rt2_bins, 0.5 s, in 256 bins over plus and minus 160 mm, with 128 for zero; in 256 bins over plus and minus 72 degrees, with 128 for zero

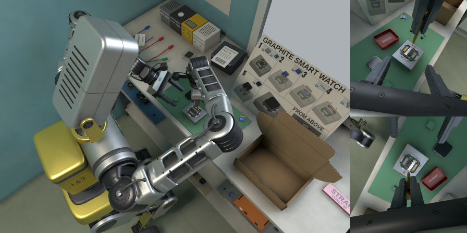R 433 19 125, 0 0 -100, 56 83 0, 8. L 385 96 104, 47 -63 -62, -80 -59 0, 70. Base. Camera 90 -458 1017, 22 45 -86, 85 -52 -5

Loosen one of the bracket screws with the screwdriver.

0 127 126 128 128 128 230 255 128 128 128 128 128 128 94 128 128 128
